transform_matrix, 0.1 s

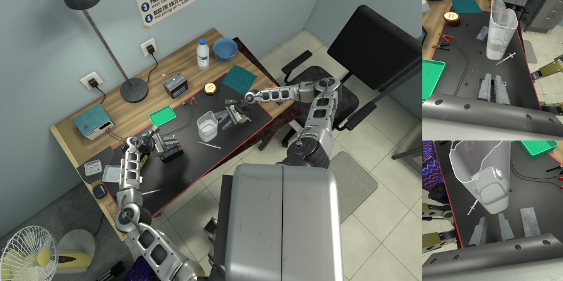R 388 -291 75, 26 60 -75, 89 -45 -5, 26. L 498 -63 120, -29 -69 -66, -92 39 -1, 9. Base. Camera 159 77 1019, 22 -26 -94, -77 -64 0
right matrix: 0.370 0.893 0.256 0.388 0.660 -0.447 0.604 -0.291 0.654 -0.054 -0.755 0.075; gripper: 0.026
left matrix: -0.264 -0.921 -0.286 0.498 -0.608 0.389 -0.692 -0.063 0.749 -0.009 -0.663 0.120; gripper: 0.009
base: 0.000 0.000 0.000

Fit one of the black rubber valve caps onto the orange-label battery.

right matrix: 0.346 0.901 0.261 0.398 0.705 -0.433 0.562 -0.297 0.619 -0.011 -0.785 0.055; gripper: 0.029
left matrix: -0.262 -0.922 -0.286 0.499 -0.615 0.388 -0.686 -0.063 0.743 -0.004 -0.669 0.113; gripper: 0.007
